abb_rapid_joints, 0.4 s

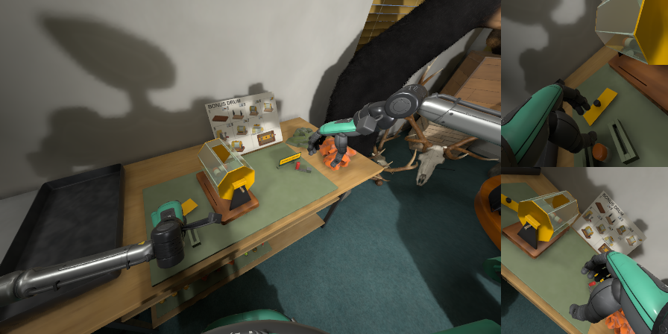R joints 75 85 -69 117 90 -57 2, 452 -296 287, 0 1 -100, 86 50 0, 57, tips 15 10 125, 21 83 125, 4 83 125, -13 83 121, -27 86 109. L joints 51 51 -87 129 0 -94 99, 407 160 116, 24 12 -96, -91 -32 -27, 38, tips 15 -20 124, 24 -73 125, 7 -73 125, -10 -40 66, -21 -39 59. Torso joints 341. Base. Head -9 40. Camera 101 -14 604, 73 -12 -68, -16 -99 1
T_ROB_R: MoveAbsJ [75.0,84.8,-68.9,116.8,89.6,-57.2,1.9], vmax, fine, tool0;
T_ROB_R: g_MoveTo 57.4;
T_ROB_R: Set_thumb [15.2,10.4,124.6];
T_ROB_R: Set_index [21.3,83.0,125.4];
T_ROB_R: Set_middle [3.9,82.6,125.5];
T_ROB_R: Set_ring [-12.7,83.2,121.1];
T_ROB_R: Set_little [-27.5,85.6,109.1];
T_ROB_L: MoveAbsJ [50.7,51.4,-86.6,129.2,0.0,-94.5,98.7], vmax, fine, tool0;
T_ROB_L: g_MoveTo 37.7;
T_ROB_L: Set_thumb [14.9,-20.5,124.4];
T_ROB_L: Set_index [24.3,-73.3,125.3];
T_ROB_L: Set_middle [6.7,-73.0,125.5];
T_ROB_L: Set_ring [-9.8,-40.0,65.9];
T_ROB_L: Set_little [-21.2,-39.5,59.2];
Set_torso [341.3];
Set_base [0.0,0.0,0.0];
Set_head [-9.4,40.4];

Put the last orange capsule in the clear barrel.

T_ROB_R: MoveAbsJ [75.0,84.7,-68.9,116.7,89.6,-57.2,1.9], vmax, fine, tool0;
T_ROB_R: g_MoveTo 57.1;
T_ROB_R: Set_thumb [15.5,11.0,124.3];
T_ROB_R: Set_middle [4.1,82.0,125.9];
T_ROB_R: Set_ring [-12.7,83.4,121.2];
T_ROB_R: Set_little [-27.9,85.5,108.9];
T_ROB_L: MoveAbsJ [46.2,57.9,-89.3,132.2,-5.5,-89.7,103.4], vmax, fine, tool0;
T_ROB_L: g_MoveTo 37.9;
T_ROB_L: Set_thumb [15.0,-20.3,124.4];
T_ROB_L: Set_middle [6.7,-72.9,125.5];
T_ROB_L: Set_ring [-9.8,-40.0,65.6];
T_ROB_L: Set_little [-21.0,-39.5,59.3];
Set_base [0.0,0.1,0.0];
Set_head [-9.3,40.4];
